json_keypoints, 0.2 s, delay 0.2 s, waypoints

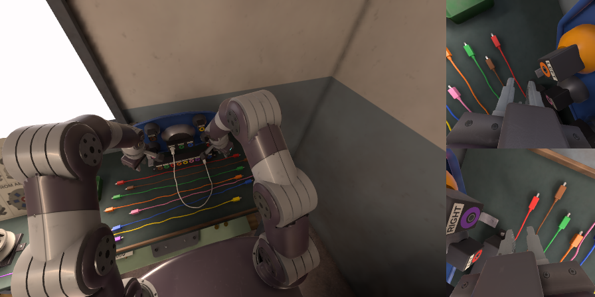R 518 -178 66, 28 -22 -94, -79 -60 -10, 25. L 527 184 102, 28 21 -94, 79 -61 10, 25. Base. Camera 18 -23 684, 64 -19 -75, -29 -96 0
{"right": {"points": [483.9, -152.3, 178.6, 535.4, -164.8, 68.6, 499.9, -191.6, 64.1]}, "left": {"points": [492.5, 159.5, 213.8, 544.1, 170.8, 103.8, 509.1, 198.0, 99.2]}, "base": [0.0, 0.0, 0.000]}

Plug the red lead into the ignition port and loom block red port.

{"right": {"points": [494.7, -185.7, 175.9, 540.8, -216.9, 67.2, 497.5, -226.2, 60.8]}, "left": {"points": [497.1, 213.3, 187.2, 544.3, 244.6, 79.1, 501.4, 254.9, 72.5]}, "base": [-0.1, 0.2, 0.000]}
